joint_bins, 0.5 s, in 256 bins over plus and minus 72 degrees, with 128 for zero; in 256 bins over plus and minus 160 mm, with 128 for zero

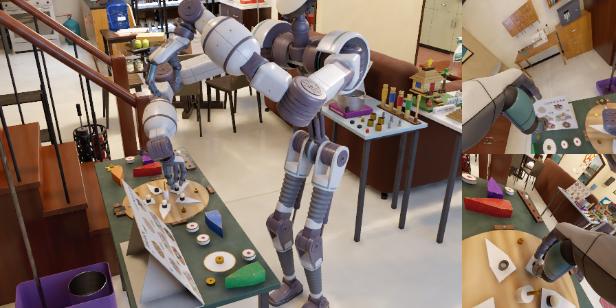R joints 82 42 -97 95 91 -103 -151, 541 -253 850, 0 0 -100, -90 -44 0, 15, tips 22 40 153, 30 75 154, 6 76 155. L joints 100 26 -58 103 58 -108 62, 694 7 1371, -1 0 -100, -100 0 1, 50, tips 22 -23 153, 30 -93 155, 6 -93 154. Torso joints 547. Camera 1435 1262 1819, -56 -70 -43, -77 64 -3

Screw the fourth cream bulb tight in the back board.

118 140 143 123 155 155 186 0 128 133 127 128 124 127 128 127 127 128 128 128 128 128 128 128 109 128 128 128 128 128 128 128 128 128 128
